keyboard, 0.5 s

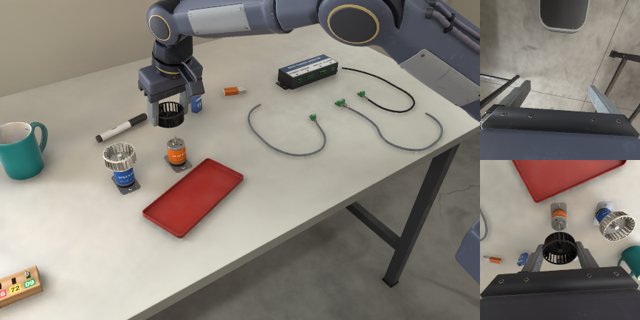R -139 471 702, -16 96 21, -79 0 -62, 59. L 288 272 46, 0 100 0, 67 0 -74, 110. Camera 1389, 1 65 76, 100 -1 0

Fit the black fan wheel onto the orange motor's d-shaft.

R> d9 f20 s13 e1 x16
